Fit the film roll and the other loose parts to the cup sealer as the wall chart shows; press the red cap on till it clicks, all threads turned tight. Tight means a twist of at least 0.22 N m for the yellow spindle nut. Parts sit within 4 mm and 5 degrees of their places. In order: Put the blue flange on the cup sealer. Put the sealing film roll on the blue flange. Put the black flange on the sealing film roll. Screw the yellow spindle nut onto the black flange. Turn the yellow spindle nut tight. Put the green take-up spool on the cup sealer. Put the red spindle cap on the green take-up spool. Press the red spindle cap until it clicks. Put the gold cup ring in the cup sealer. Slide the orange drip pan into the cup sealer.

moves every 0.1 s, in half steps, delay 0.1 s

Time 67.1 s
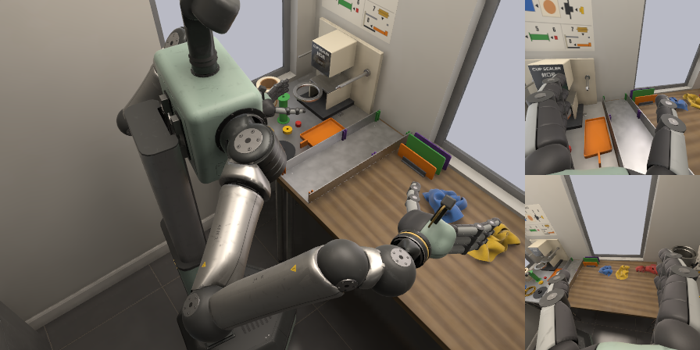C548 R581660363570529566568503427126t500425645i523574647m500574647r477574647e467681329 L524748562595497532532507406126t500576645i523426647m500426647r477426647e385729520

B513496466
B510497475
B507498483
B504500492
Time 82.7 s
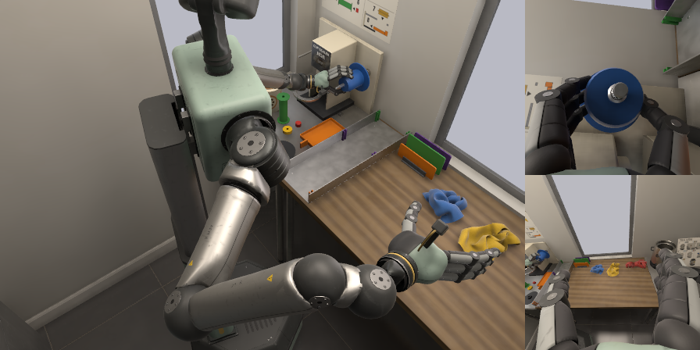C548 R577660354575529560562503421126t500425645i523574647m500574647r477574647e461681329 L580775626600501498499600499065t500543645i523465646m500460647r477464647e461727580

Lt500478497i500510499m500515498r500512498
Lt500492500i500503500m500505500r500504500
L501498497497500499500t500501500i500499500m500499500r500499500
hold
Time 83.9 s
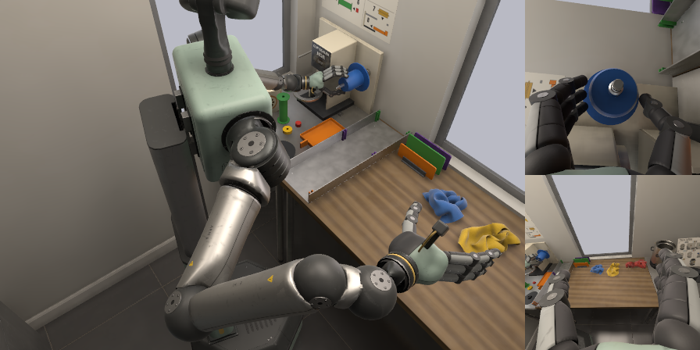C548 R578660353575529560562503421126t500425645i523574647m500574647r477574647e461681329 L569775624600501499499600496085t500553645i523452647m500450647r477451647e448727580

L393496497482492502500t500501500i500498500m500499500r500499500
L399496502475488502500t500503500i500496500m500497500r500497500e403482490
L413494505471486502500t500507500i500492500m500492500r500492500
L422494508467484503500t500510500i500490500m500490500r500489500
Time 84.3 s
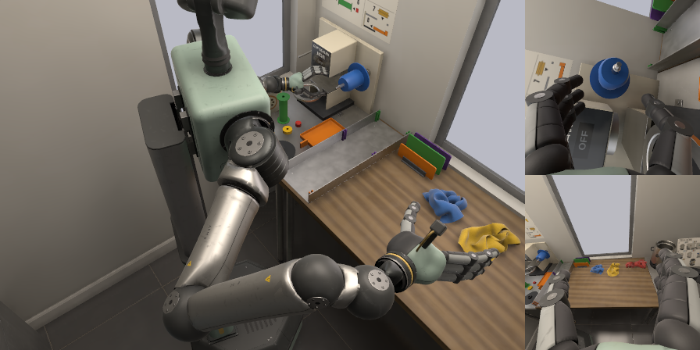C548 R577660353575529560562503421126t500425645i523574647m500574647r477574647e461681329 L550774624600503505498598482089t500555645i523448647m500448647r477448647e432725579

L427496511467484503500t500512500i500489500m500489500r500489500
L430496512467484503500t500511500i500489499m500489499r500489499
L432494511468484505500t500511500i500489499m500489499r500489499
L432494511468484505500t500511499i500491500m500489499r500491500
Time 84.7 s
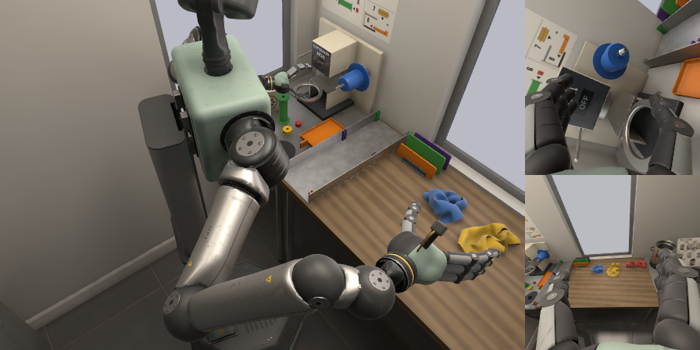C548 R577660353575529560562503421126t500425645i523574647m500574647r477574647e461681329 L533773627598510517498589455119t500569645i523433646m500433647r477433647e413719574

L430496512468484505500t500511497i500489497m500489497r500489497
L429496510467484503500t500508497i500492497r500492497
L429494510467484503500i500494498m500496498
L432496511468484505500
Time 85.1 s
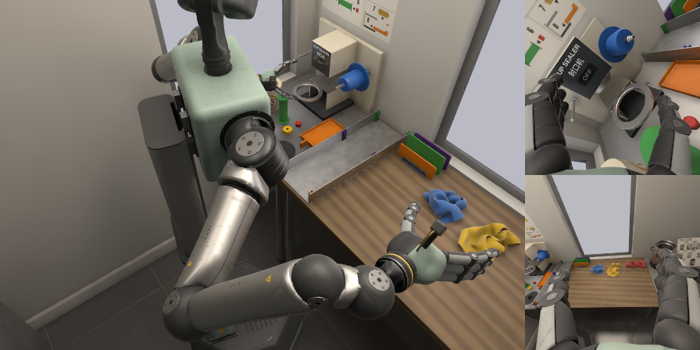C548 R577660353575529560562503421126t500425645i523574647m500574647r477574647e461681329 L517772629595519526503575434126t500579643i523422644m500422644r477422644e401714569

L435498514468484505500i500499500m500499500
L436502516468484505500r500499500e463470485
L438508517467484503500e471472489
L441512519467484503500e477478489
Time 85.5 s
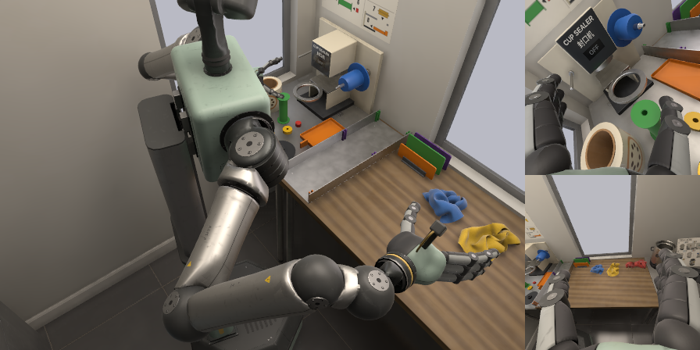C548 R577660353575529560562503421126t500425645i523574647m500574647r477574647e461681329 L503773632590529531510557418126t500580642i523421644m500421644r477421644e393707565

L446518521468486505500
L449524524468486505500
L452532527468484505500
L455538529468484505500
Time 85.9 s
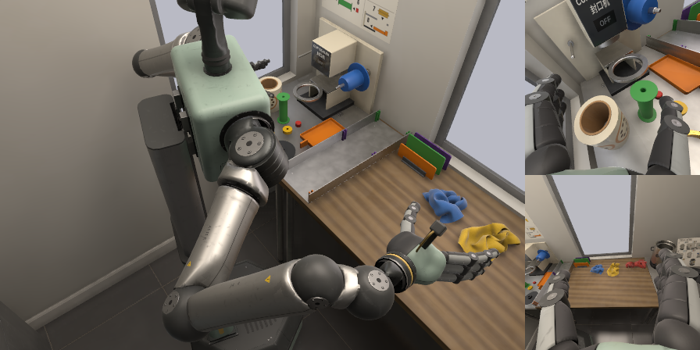C548 R577660353575529560562503421126t500425645i523574647m500574647r477574647e461681329 L491779637586540533518536409126t500581642i523421644m500421644r477421644e390705564

L458542532468484505500
L463544532468484505500
L463544532468484505500
L463544532468484507500
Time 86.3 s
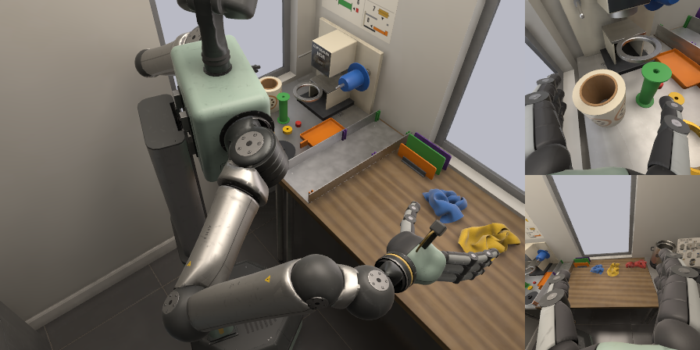C548 R577660353575529560562503421126t500425645i523574647m500574647r477574647e461681329 L482788644580551532529514405126t500581642i523421644m500421644r477421644e393706567

L469536526474488505500
L479526518482492502500
L488514508490496501500
L497504503496498501500
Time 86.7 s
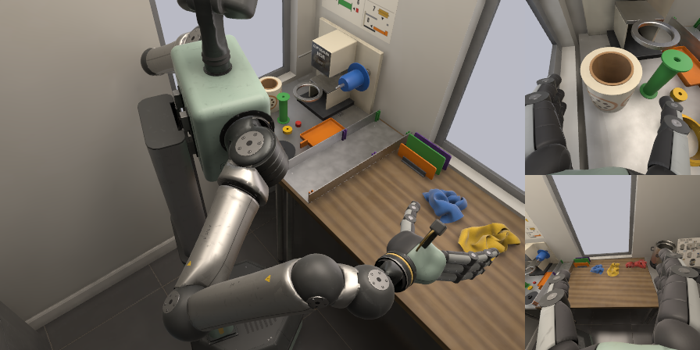C548 R577660354575529560562503421126t500425645i523574647m500574647r477574647e461681329 L477794648577557529535500406126t500581642i523421644m500421644r477421644e397707570

hold
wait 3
L502498499
L502500499
L502500499
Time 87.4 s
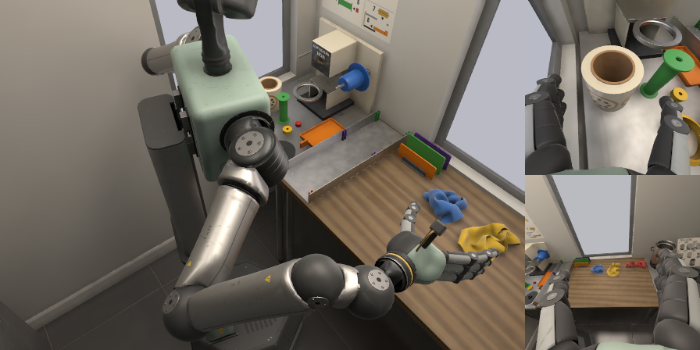C548 R577660353575529560562503421126t500425645i523574647m500574647r477574647e461681329 L477794648577557529535500406126t500581642i523421644m500421644r477421644e397707570

hold
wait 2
L515510505
L529522511
L541528515
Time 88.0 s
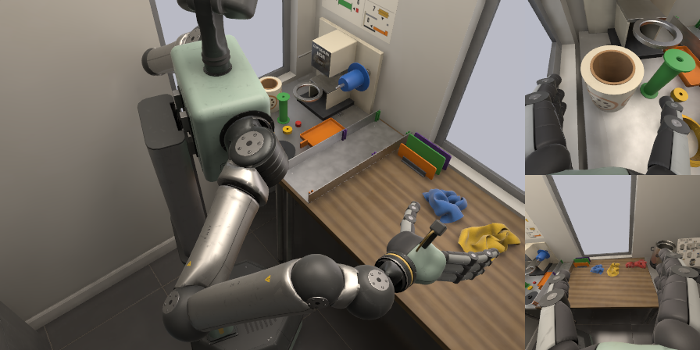C548 R577660353575529560562503421126t500425645i523574647m500574647r477574647e461681329 L479796649577557529535500406126t500581642i523421644m500421644r477421644e400709572

L544532516
L544532516
L543532513t500498501i500502501m500501501r500502501
L538526512t500495503i500506503m500505503r500505503
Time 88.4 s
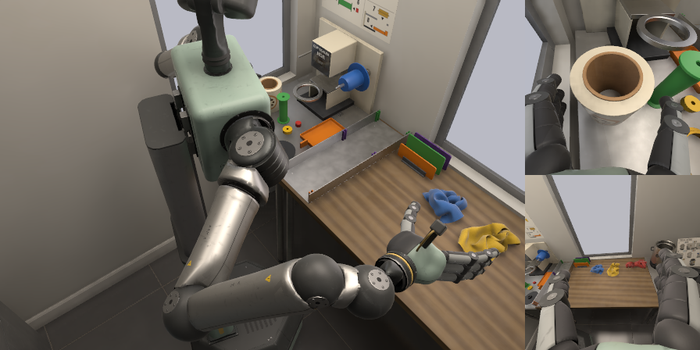C548 R577660354575529560562503421126t500425645i523574647m500574647r477574647e461681329 L487802652577557529535500406126t500581642i523421644m500421644r477421644e407714575

L529520509t500492503i500509503m500508503r500508503
L515510505t500489502i500511502m500511502r500511502
Li500498500m500511501r500511501
Lt500499500m500511500r500510500
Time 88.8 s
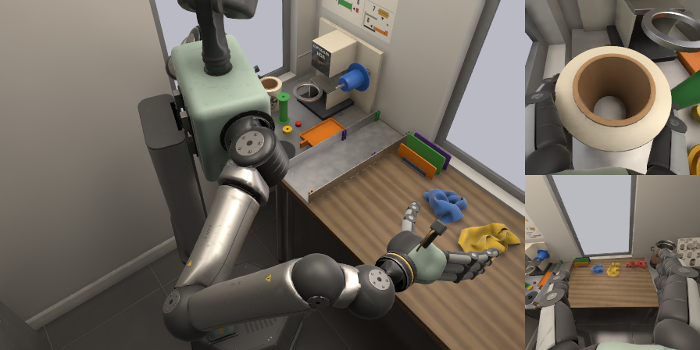C548 R577660354575529560562503421126t500425645i523574647m500574647r477574647e461681329 L493807655577557529536500407122t500571645i523430646m500432647r477431647e415718577

Lt500510498r500510500
Lt500497502i500508503m500500501r500500501
Lt500478505i500515504m500504502r500503502
Lt500463506i500518505m500510503r500509503
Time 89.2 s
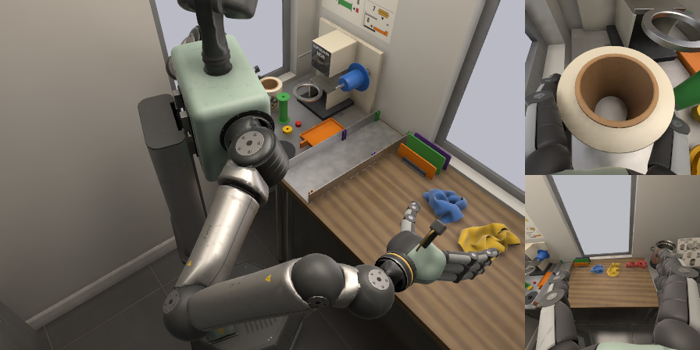C548 R577660354575529560562503421126t500425645i523574647m500574647r477574647e461681329 L493807655577557529535500406123t500576644i523424646m500435647r477437647e415718577

L500496500t500464504i500515504m500517503r500516502
L500476500t500467503m500519502r500518502e483482506
L500452500504504501500i500513503m500520503
L503422501515510499500
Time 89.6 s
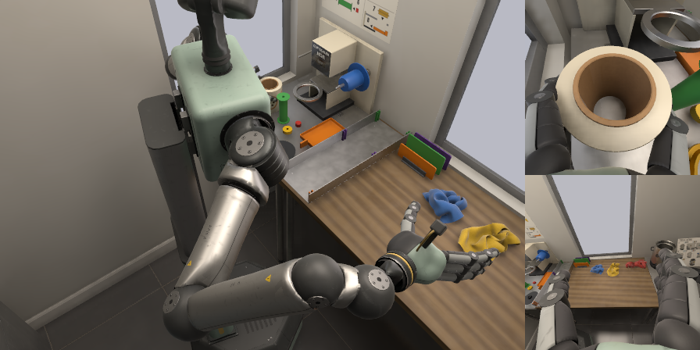C548 R577660354575529560562503421126t500425645i523574647m500574647r477574647e461681329 L493804654577557529535500406114t500567646i523431647m500435647r477437647e411714577

L497406497523516498500i500511503
L496406495529522498500i500507502r500518502
L500418494531524498500
L506428492531524498500
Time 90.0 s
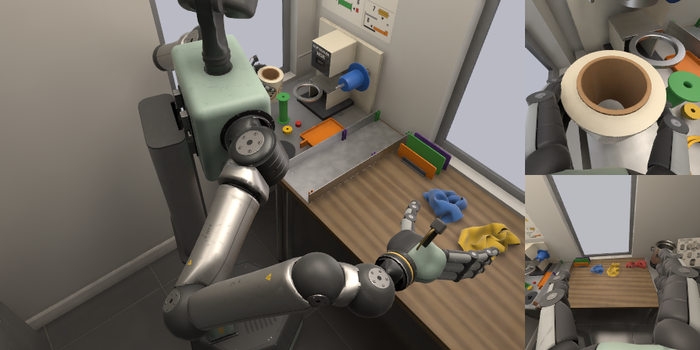C548 R577660354575529560562503421126t500425645i523574647m500574647r477574647e461681329 L493787654580553528523516404112t500565647i523434648m500435647r477437647e402705578

L510432486531524498500
L519438476531526498500e480464505
L527444467531526498500
L536450458531524498500e487492494
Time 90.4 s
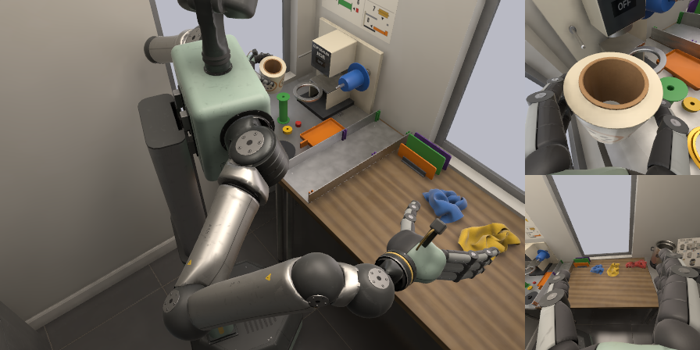C548 R577660354575529560562503421126t500425645i523574647m500574647r477574647e461681329 L497774650586546523505538408112t500565647i523434648m500436648r477438647e398697578

L543454449531522498500e487512481
L553458439531524498500e490520478
L557460433531524498500e495524480
L561462432531524498500e499514490
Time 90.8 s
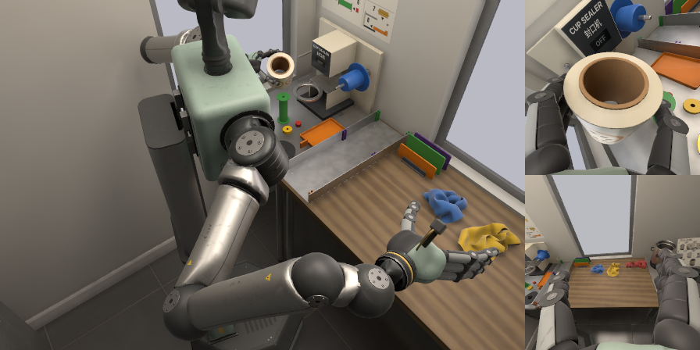C548 R577660354575529560562503421126t500425645i523574647m500574647r477574647e461681329 L507765639590541517489558419112t500565647i523434648m500436648r477438647e396701574

L561464432529524498500e503500503
L559466433529524498500e507492513
L556468436531524498500e510490516
L551474440531524498500e513490519
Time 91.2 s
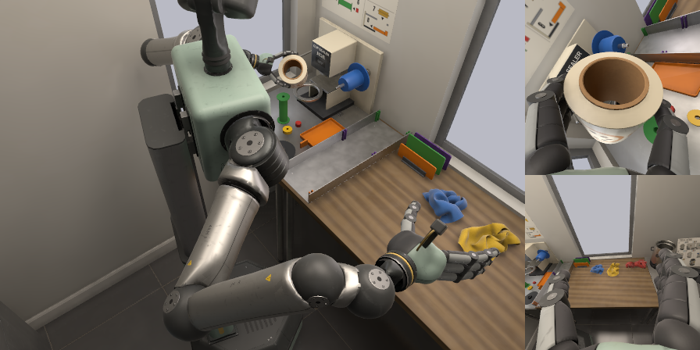C548 R577660354575529560562503421126t500425645i523574647m500574647r477574647e461681329 L520758624592537509477574437112t500565647i523434648m500436648r477438647e397700576

L547482445531524498500
L540490452529524498500m500520502r500517502
L536496458529524498500
L528506465531524498500
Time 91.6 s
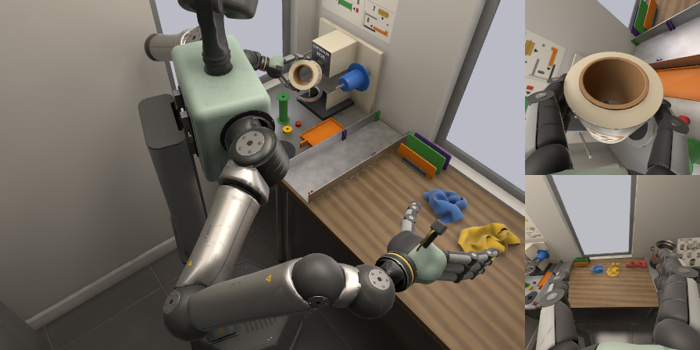C548 R577660354575529560562503421126t500425645i523574647m500574647r477574647e461681329 L531756613594535500467586460112t500566647i523434648m500437648r477439648e402698581

L521514469531524498500i500505501
L517522475531524498500
L515526478531524498500
L512528481529522498500
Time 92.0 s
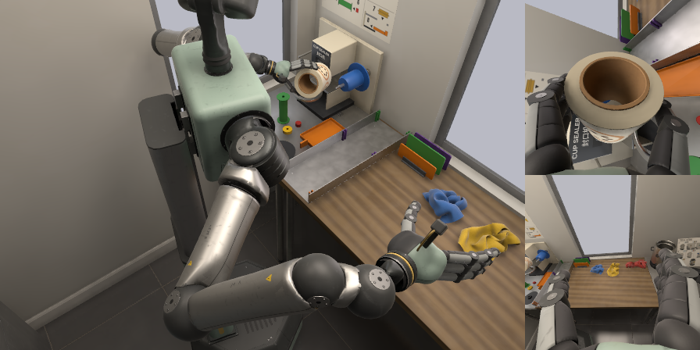C548 R577660354575529560562503421126t500425645i523574647m500574647r477574647e461681329 L536761606593536491463592488112t500566647i523435648m500437648r477439648e408697586

L512528479529524498500
L512530479531524498500
L512530481531524498500
L512530481531524498500
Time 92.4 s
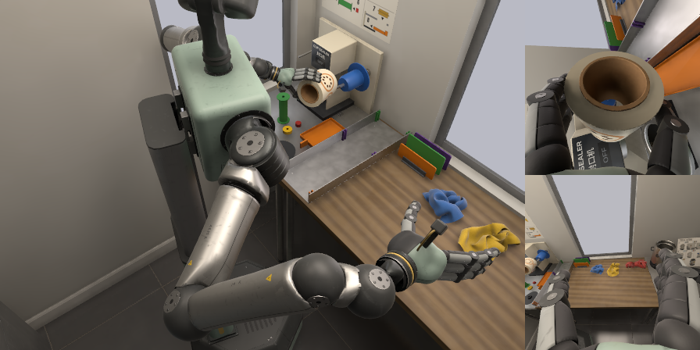C548 R577660354575529560562503421126t500425645i523574647m500574647r477574647e461681329 L539768602591538482464592515112t500566647i523435648m500437648r477439648e415697590

L510526481529522498500
L507522485525518498500
L506514487518514498500
L502506493510508499500
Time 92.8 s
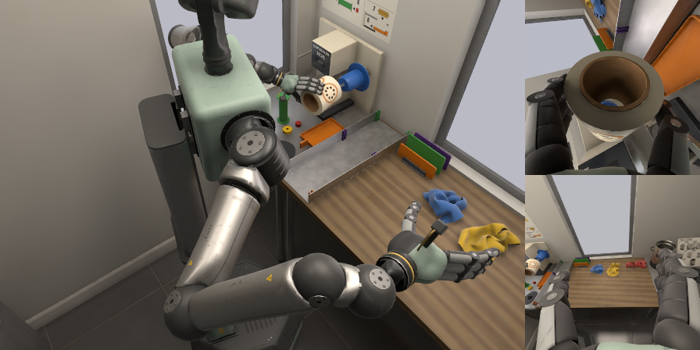C548 R577660354575529560562503421126t500425645i523574647m500574647r477574647e461681329 L541775599588541476469587538112t500566647i523435648m500437648r477439648e420699592

L499498496
Li500503501
hold
hold
hold
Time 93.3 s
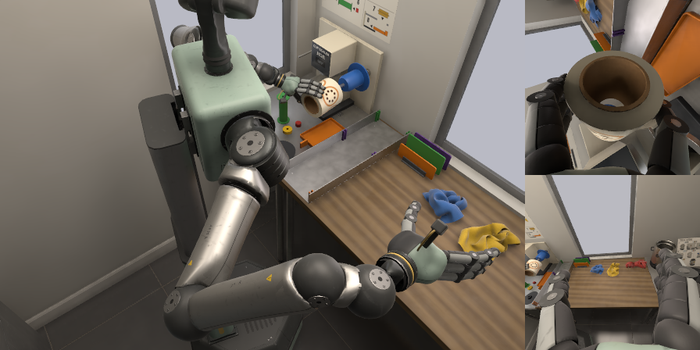C548 R577660354575529560562503421126t500425645i523574647m500574647r477574647e461681329 L542775598587542475470586541112t500566647i523434648m500437648r477439648e420699592

L497494499501500497500
L497492497
hold
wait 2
L519496510501500497500
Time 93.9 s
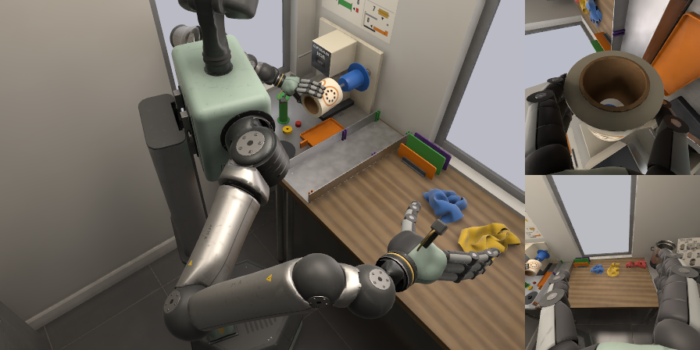C548 R577660354575529560562503421126t500425645i523574647m500574647r477574647e461681329 L542775598587542475470586541112t500566647i523434648m500437648r477439648e420699592

L542498523502502495500
L556500533
L556502533501502497500
L546498528
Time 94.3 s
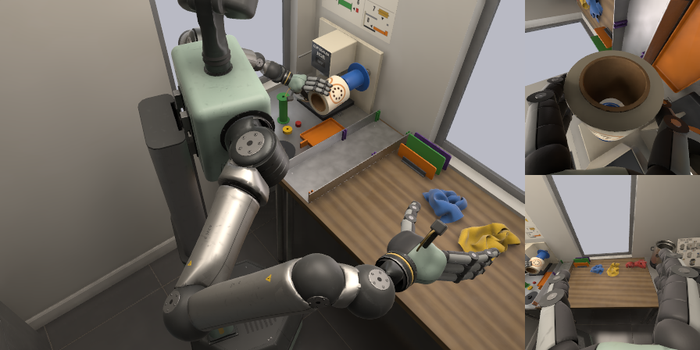C548 R577660354575529560562503421126t500425645i523574647m500574647r477574647e461681329 L552776605588541474472587542112t500566647i523434648m500437648r477439648e430706593

L535494522
L531494521t500469502i500502500m500520502r500517502
L531494523
L542496528502500499500
